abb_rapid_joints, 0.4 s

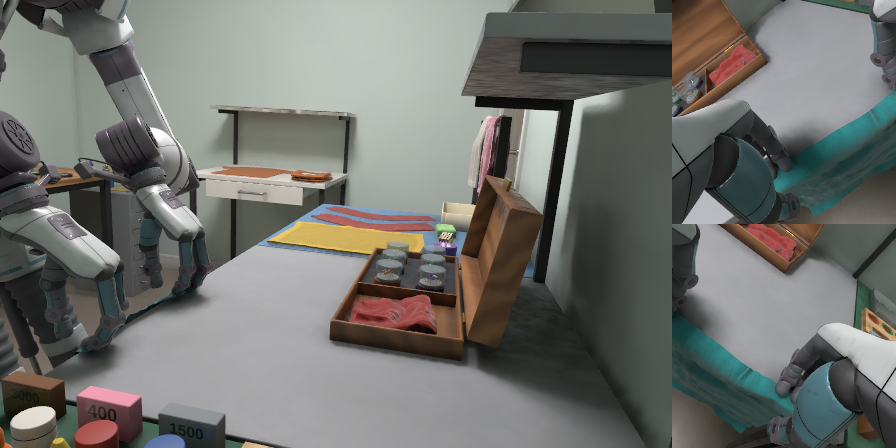R joints 72 75 -124 142 -4 -69 107, 294 -276 802, -10 2 -100, 99 -13 -10, 28, tips 21 34 153, 30 82 154, 5 82 154. L joints 29 26 -72 130 -4 -93 61, 334 -77 803, -9 1 -100, -96 25 9, 28, tips 21 -34 153, 30 -82 155, 5 -83 154. Torso joints 541. Camera 648 -844 1096, -3 98 -22, 100 5 6
T_ROB_R: MoveAbsJ [72.5,75.0,-123.7,141.8,-4.4,-68.6,106.6], vmax, fine, tool0;
T_ROB_R: g_MoveTo 27.9;
T_ROB_R: Set_thumb [21.4,33.5,153.3];
T_ROB_R: Set_index [30.3,81.8,154.5];
T_ROB_R: Set_middle [5.4,81.9,154.0];
T_ROB_L: MoveAbsJ [29.1,26.1,-71.8,129.6,-3.9,-92.7,60.6], vmax, fine, tool0;
T_ROB_L: g_MoveTo 28.2;
T_ROB_L: Set_thumb [21.3,-33.6,153.1];
T_ROB_L: Set_index [29.6,-81.8,154.7];
T_ROB_L: Set_middle [5.2,-82.6,154.2];
Set_torso [540.9];

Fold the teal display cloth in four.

T_ROB_R: MoveAbsJ [72.5,74.7,-123.7,141.5,-3.7,-68.4,106.4], vmax, fine, tool0;
T_ROB_R: g_MoveTo 28.2;
T_ROB_R: Set_thumb [21.8,33.2,153.4];
T_ROB_R: Set_index [30.3,83.5,154.6];
T_ROB_R: Set_middle [5.3,82.0,154.0];
T_ROB_L: MoveAbsJ [29.2,26.1,-71.8,129.3,-3.6,-92.8,60.5], vmax, fine, tool0;
T_ROB_L: Set_thumb [21.4,-33.5,153.2];
T_ROB_L: Set_index [29.3,-82.9,155.3];
T_ROB_L: Set_middle [6.2,-82.5,154.2];
